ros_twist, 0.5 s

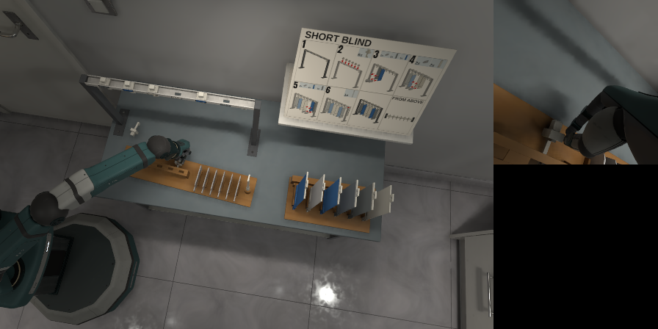R 564 503 47, 4 -36 -93, 34 88 -33, 0, tips 14 41 123, 17 53 125, 6 44 68. Base. Camera 853 171 1316, -3 27 -96, 99 16 1

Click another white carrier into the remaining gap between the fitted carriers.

twist: {linear: {x: -0.010, y: 0.000, z: 0.052}, angular: {x: 0.00, y: 0.00, z: 0.01}}
gripper: {position: 0.000}
thumb: {thumb_x: 0.000, thumb_y: 0.000, thumb_z: 0.000}
index: {index_x: 0.000, index_y: 0.000, index_z: 0.000}
middle: {middle_x: 0.000, middle_y: 0.000, middle_z: 0.000}
cmd_vel: {linear: {x: 0.000, y: 0.000}, angular: {z: 0.000}}
